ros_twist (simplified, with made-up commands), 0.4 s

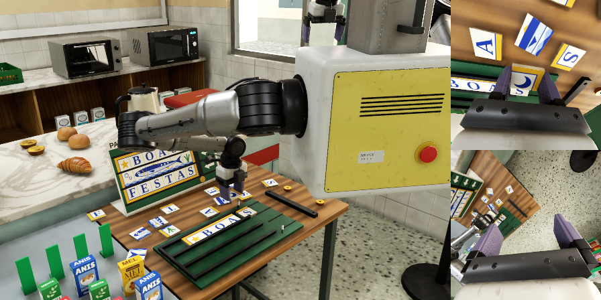R 507 -60 544, 21 0 -98, 0 -100 0, 94. L 414 247 61, 0 0 -100, 56 -83 0, 49. Base. Camera -724 388 697, 92 -10 -39, -12 -99 -2

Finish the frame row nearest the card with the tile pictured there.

right_twist: {linear: {x: 0.000, y: 0.000, z: 0.000}, angular: {x: 0.00, y: 0.00, z: 0.00}}
right_gripper: {position: 0.094}
left_twist: {linear: {x: -0.050, y: -0.185, z: -0.038}, angular: {x: 0.01, y: 0.00, z: 0.02}}
left_gripper: {position: 0.040}
cmd_vel: {linear: {x: 0.000, y: 0.000}, angular: {z: 0.000}}
